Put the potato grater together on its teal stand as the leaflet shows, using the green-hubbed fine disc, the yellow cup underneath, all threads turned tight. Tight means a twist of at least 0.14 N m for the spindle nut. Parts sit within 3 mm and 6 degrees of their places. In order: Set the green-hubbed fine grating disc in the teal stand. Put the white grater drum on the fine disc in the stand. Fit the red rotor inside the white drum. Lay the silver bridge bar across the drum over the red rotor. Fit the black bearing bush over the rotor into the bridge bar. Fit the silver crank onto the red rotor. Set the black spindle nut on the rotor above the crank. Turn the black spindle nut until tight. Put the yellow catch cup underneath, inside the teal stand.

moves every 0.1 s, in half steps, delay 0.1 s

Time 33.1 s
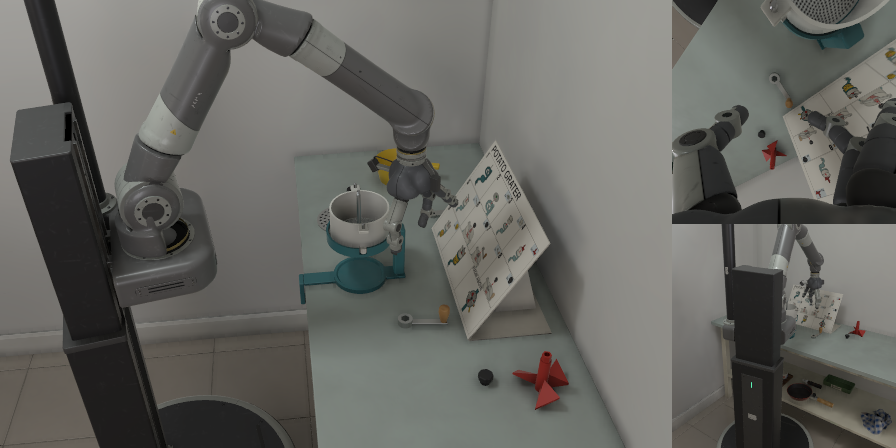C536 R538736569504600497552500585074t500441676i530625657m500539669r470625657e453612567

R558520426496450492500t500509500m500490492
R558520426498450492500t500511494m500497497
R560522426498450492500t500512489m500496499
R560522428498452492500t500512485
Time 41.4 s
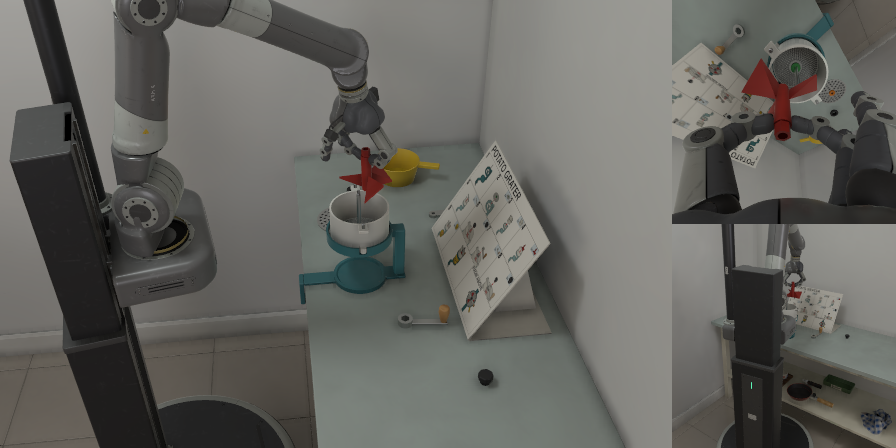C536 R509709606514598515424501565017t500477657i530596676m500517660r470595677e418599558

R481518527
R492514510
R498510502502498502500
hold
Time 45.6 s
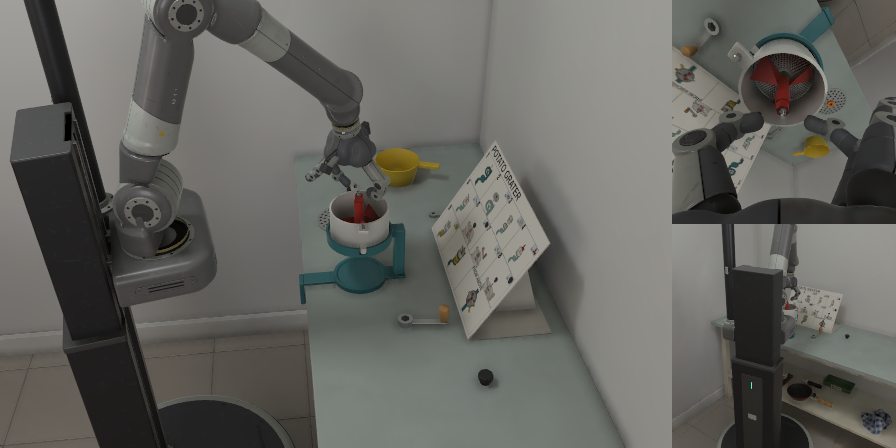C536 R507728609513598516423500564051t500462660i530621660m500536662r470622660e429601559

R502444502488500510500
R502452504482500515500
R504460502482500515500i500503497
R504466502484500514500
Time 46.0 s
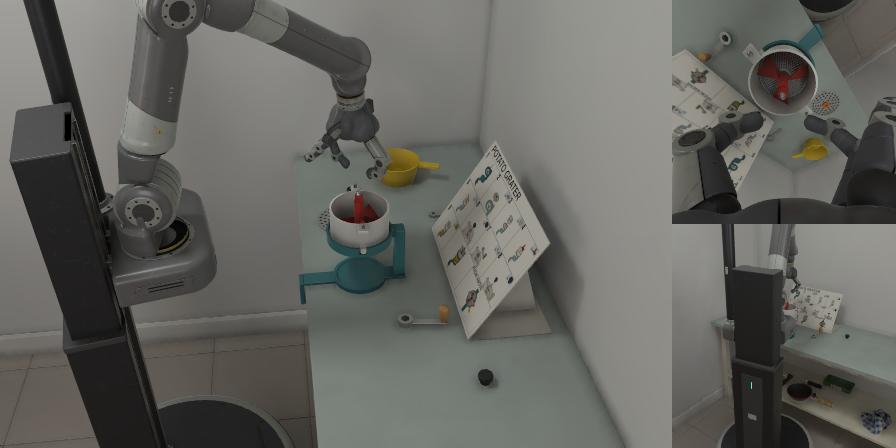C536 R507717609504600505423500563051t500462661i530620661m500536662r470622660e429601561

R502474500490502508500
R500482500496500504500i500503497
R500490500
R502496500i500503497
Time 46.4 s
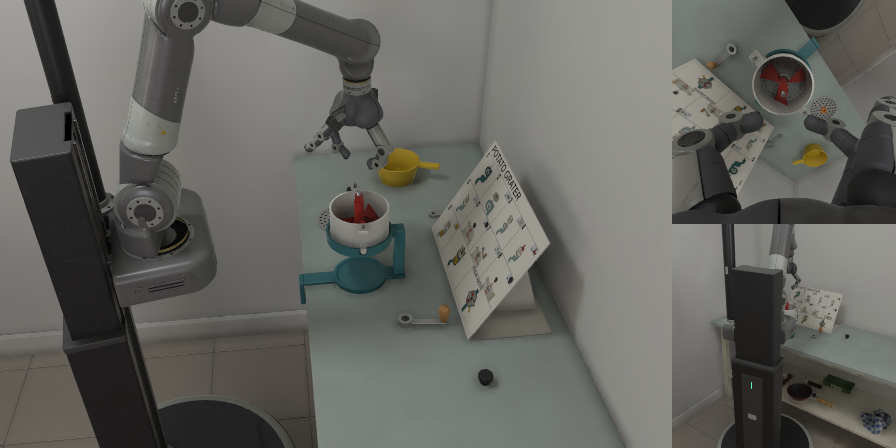C536 R507712609500600500423500563051t500462661i530619662m500536662r470622660e431602561

R500500500i500503497
Ri500506494
hold
hold
hold
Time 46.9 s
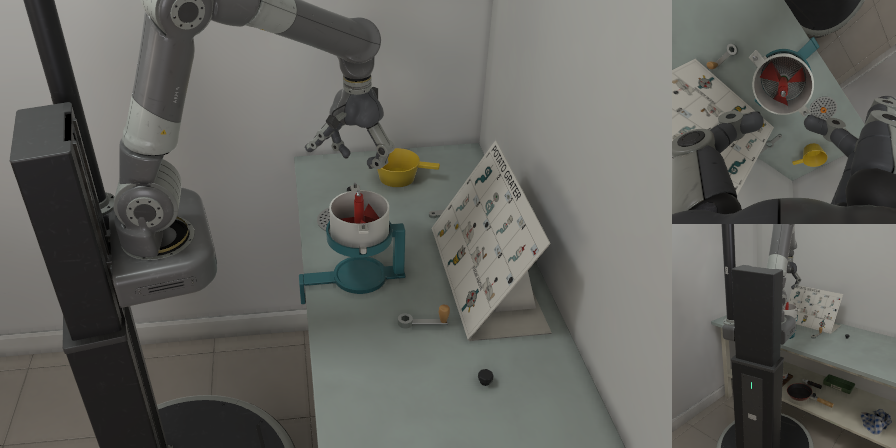C536 R507712609500600500423500563051t500462661i530619662m500536662r470622660e431602561

B500500497
B500500492
B500500486
B500500481
B500500476
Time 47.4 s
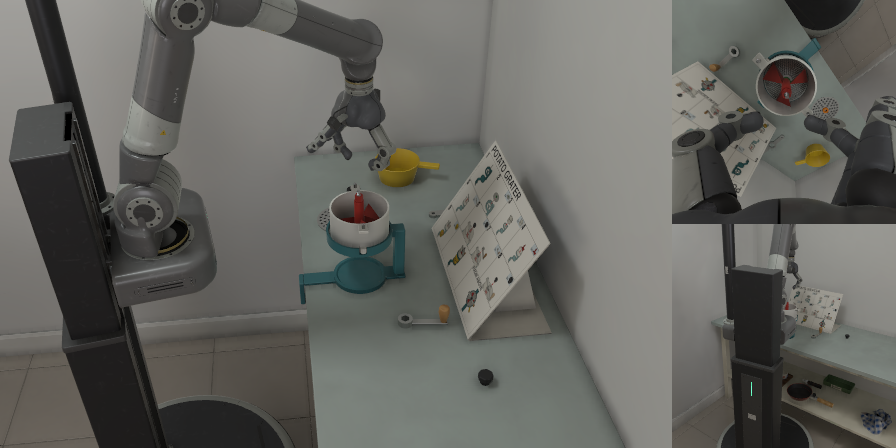C536 R509712606500600500425500566051t500462661i530619662m500536662r470622660e432602560

B500500470
R502500498500502500500 B500500465
B500500461
B500500456
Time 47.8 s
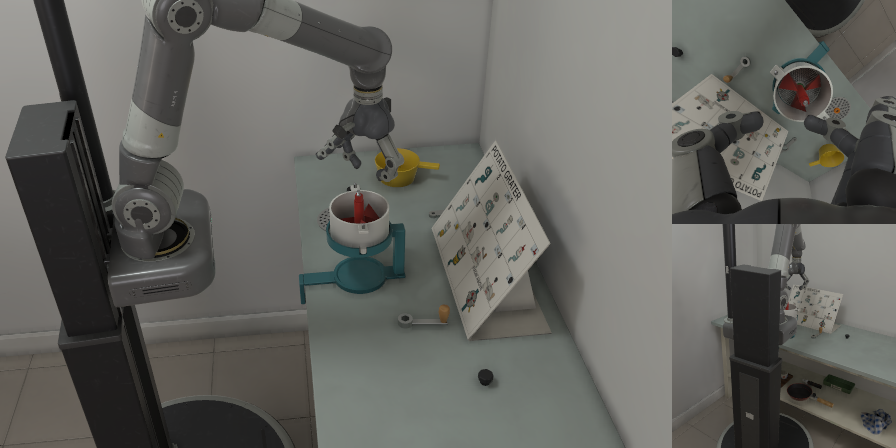C536 R514712594500600500432500573051t500462661i530619662m500536662r470622660e432602555

B500500451
B500500447
R500500498 B500500443
B500500439
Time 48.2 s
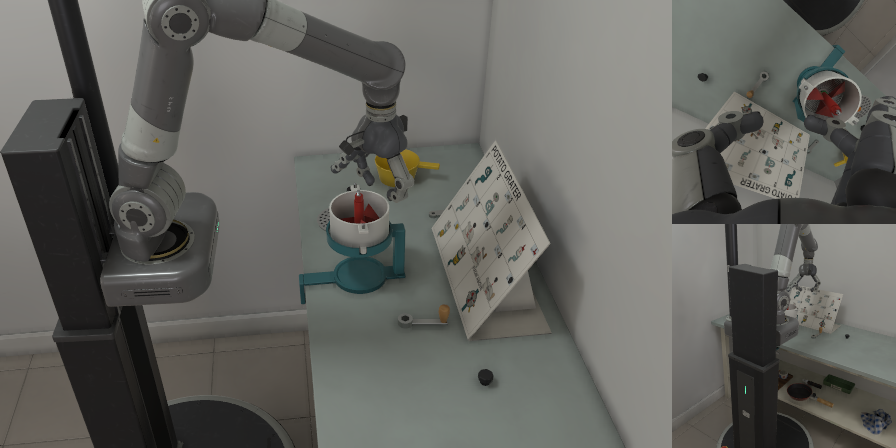C536 R519712574500600500444500583051t500462661i530619662m500536662r470622660e433602548

B500500435
B500500432
B500500429
B500500426
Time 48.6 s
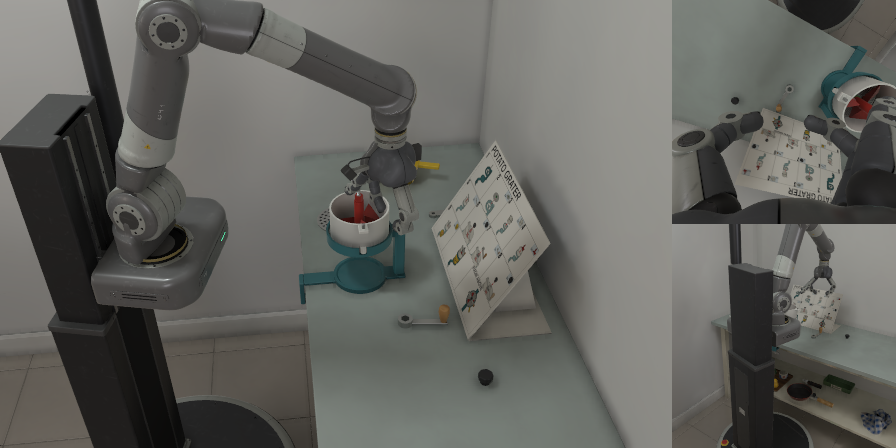C536 R521712546500600500462500593051t500462661i530619662m500536662r470622660e431602539

B500500423
B500500422
B500500421
B500500418
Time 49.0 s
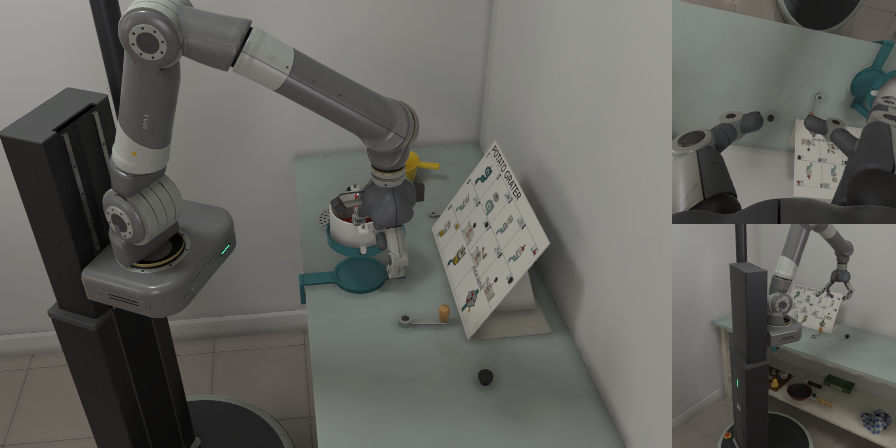C536 R516712515500600500486500599051t500462661i530619662m500536662r470622660e427602529

R499498499 B500500417
B500500417
B500500417
B500500416
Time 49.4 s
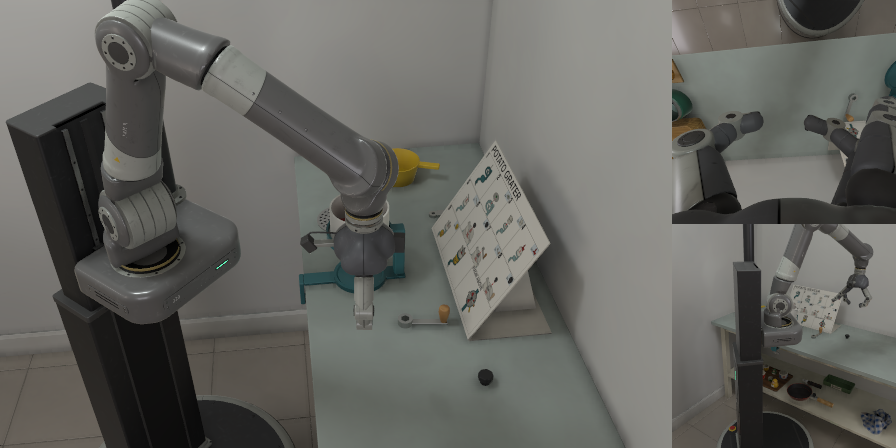C536 R503712483500600500512500599051t500462661i530619662m500536662r470622660e420602520

B500500416
B500500417
B500500419
B500500420
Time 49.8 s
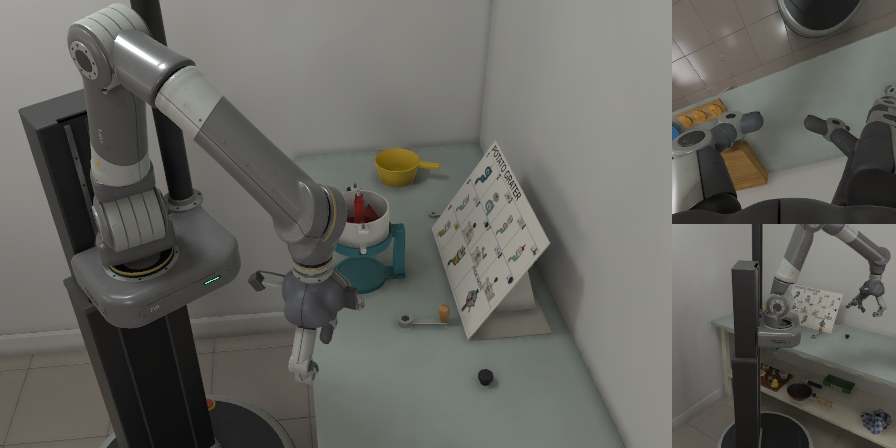C536 R482712456500600500537500593051t500462661i530619662m500536662r470622660e411602513

B500500422
B500500424
B500500426
B500500429
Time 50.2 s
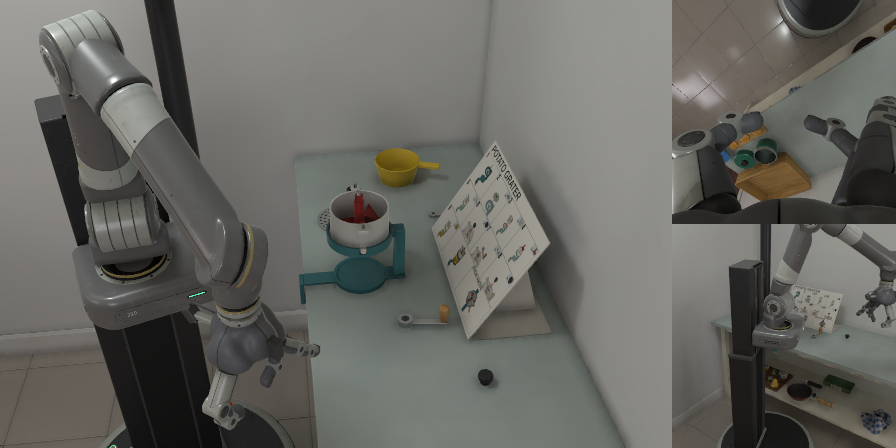C536 R456712437500600500558500581051t500462661i530619662m500536662r470622660e402602509

B500500432
B500500436
B500500440
R502500500 B500500444
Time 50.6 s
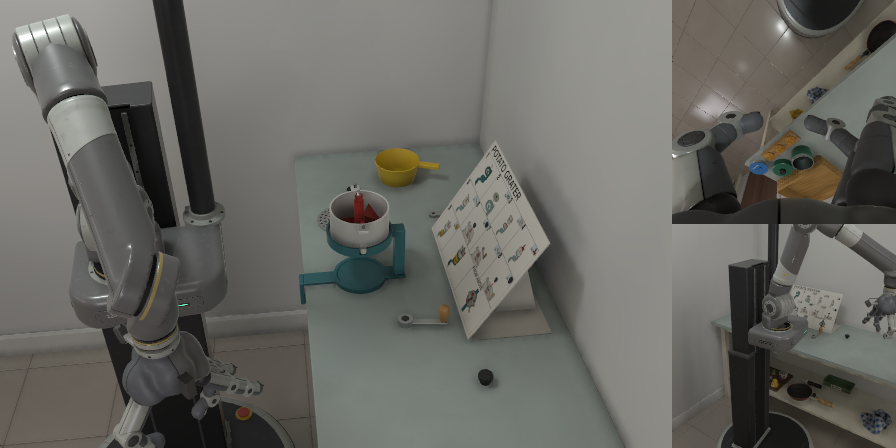C536 R431712425500600500574500568051t500462661i530619662m500536662r470622660e393602507

B500500448
B500500452
R500500502 B500500457
B500500461
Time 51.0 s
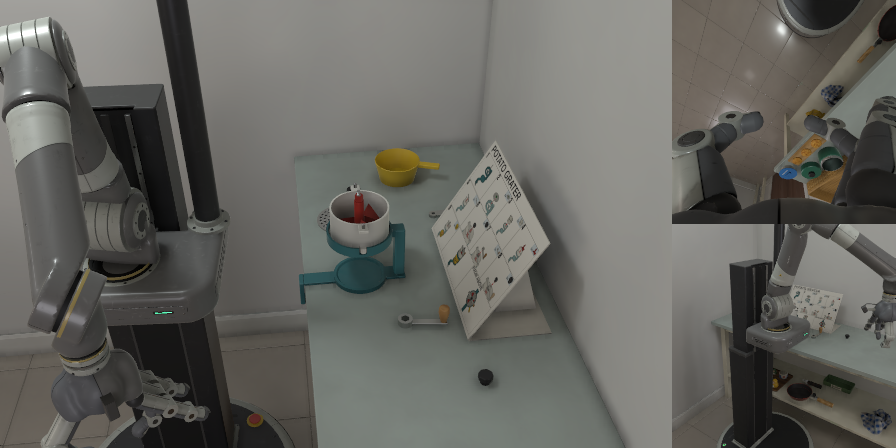C536 R411712420500600500583500555051t500462661i530619662m500536662r470622660e387602507

B500500466
B500500471
B500500477
B500500483
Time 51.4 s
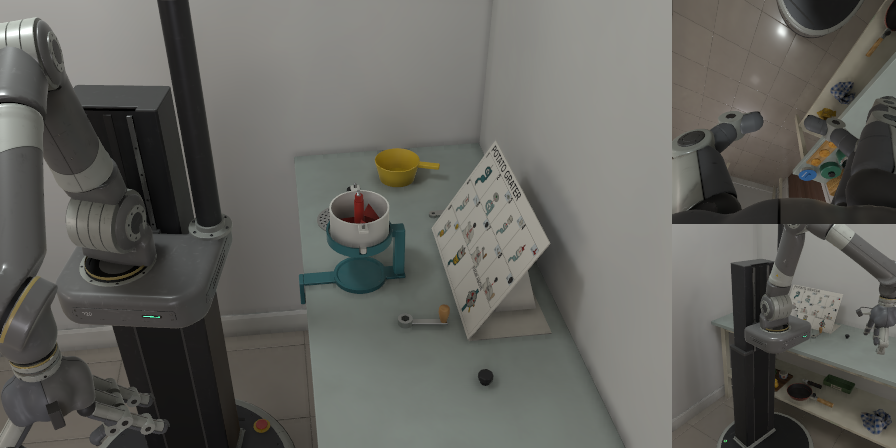C536 R398712419500600500589500547051t500462661i530619662m500536662r470622660e383602508

R502500499 B500500488
B500500493
B498500498
B492500500
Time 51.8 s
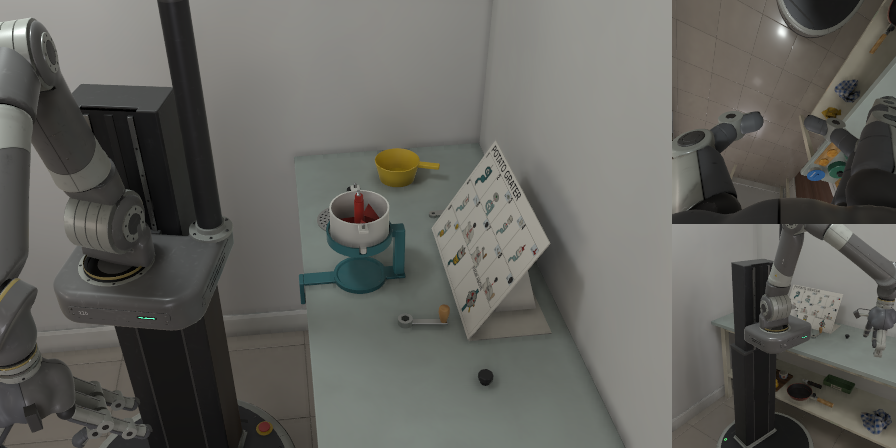C536 R394712418500600500590500544051t500462661i530619662m500536662r470622660e382602508

B481500501
B470500501
B460500501
B452500501
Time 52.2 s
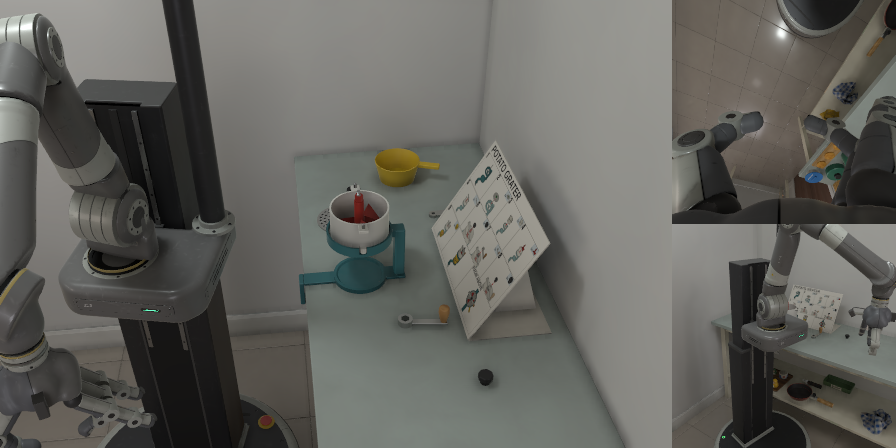C536 R396712428500600500590500544051t500462661i530619662m500536662r470622660e383602520

B446500501
B440500501
B437500501
B436500501
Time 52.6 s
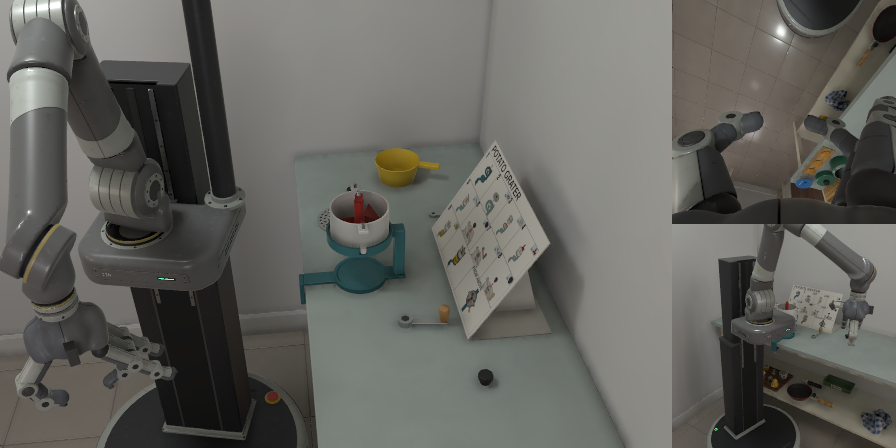C536 R400712453500600500590500544051t500462661i530619662m500536662r470622660e387602546

B436500501
R500500500 B439500501
B444500501
B450500501
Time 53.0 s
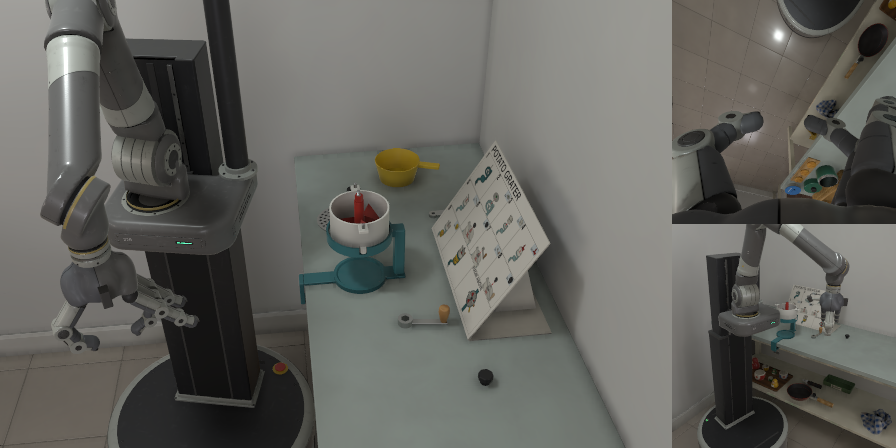C536 R404712481500600500590500544051t500462661i530619662m500536662r470622660e391602573

B458500500
B468500500
B478500500
B489500500
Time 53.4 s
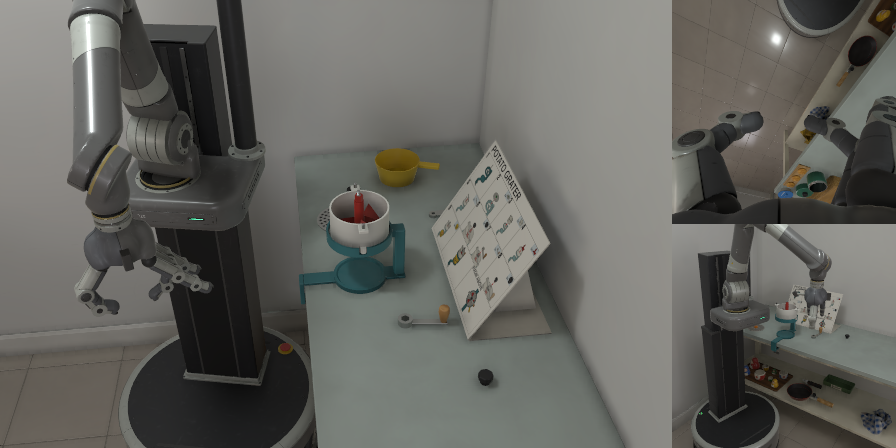C536 R407712498500600500590500544051t500462661i530619662m500536662r470622660e394602588

B498500502
B501500506
B500500511
B500500517
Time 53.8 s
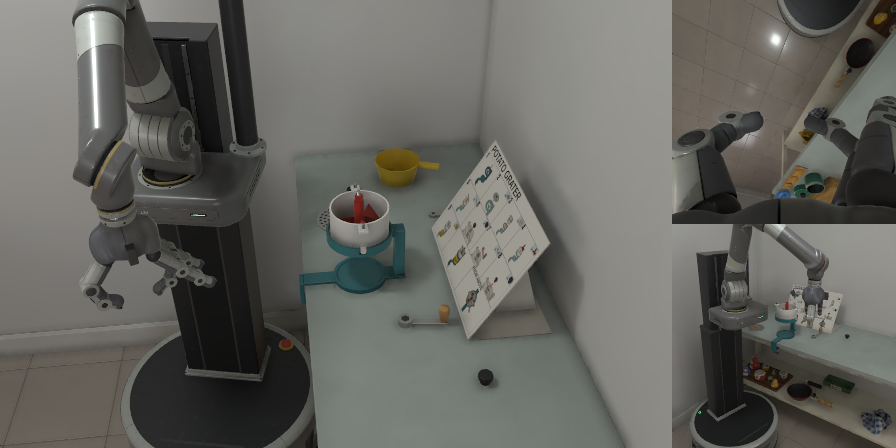C536 R408712499500600500589500545051t500462661i530619662m500536662r470622660e394602588

B500500523
R502500499500498500500 B500500529
B500500534
B500500538
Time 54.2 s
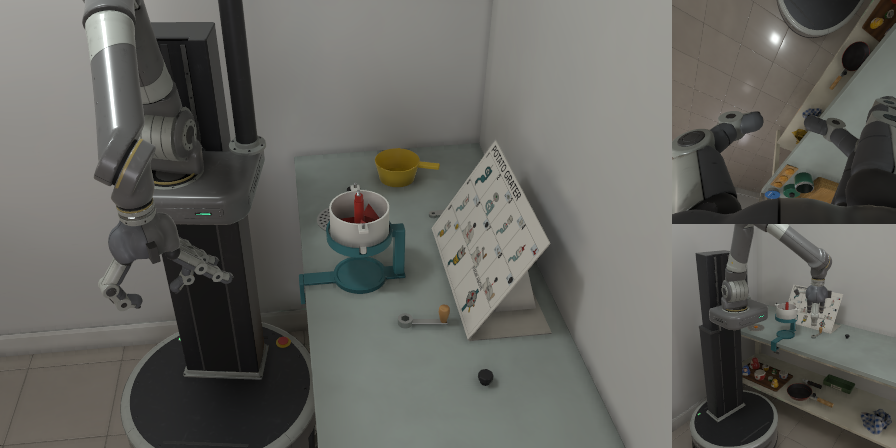C536 R419712500500600500585500553051t500462661i530619662m500536662r470622660e398602588

B500500543
B500500548
R502500500 B500500552
B500500557
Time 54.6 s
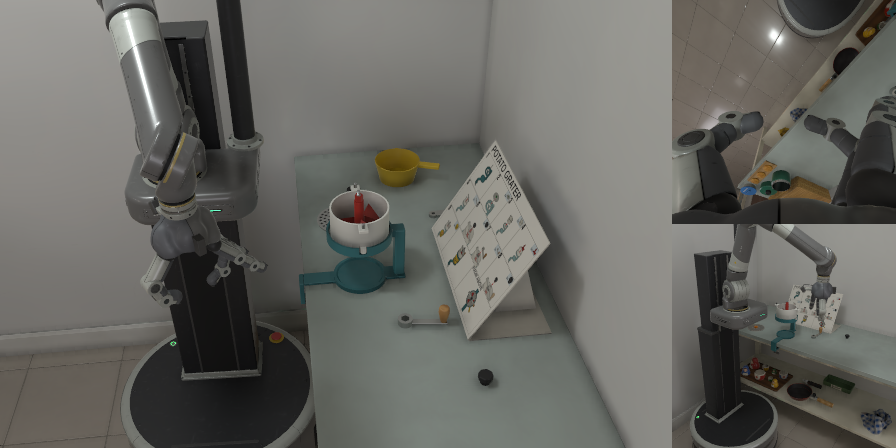C536 R437712504500600500577500564051t500462661i530619662m500536662r470622660e404602588

B500500561
B500500565
R500500502 B500500568
B500500571
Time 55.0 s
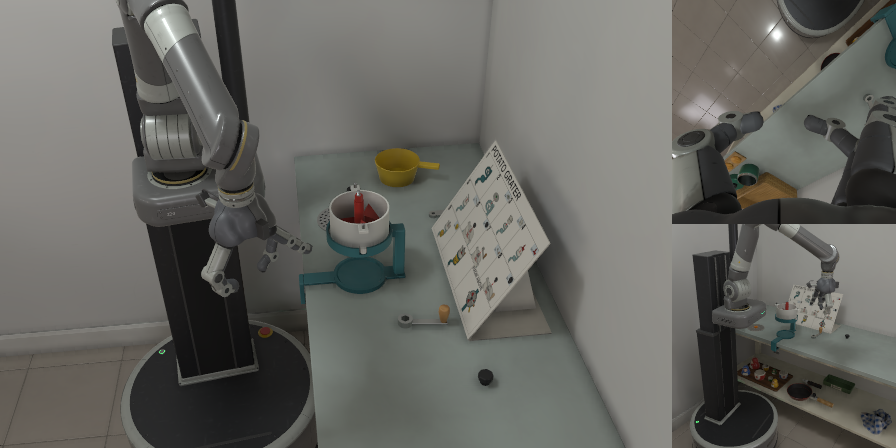C536 R461712514500600500563500578051t500462661i530619662m500536662r470622660e413602590

B500500574
R500500500 B500500576
B500500579
B500500580
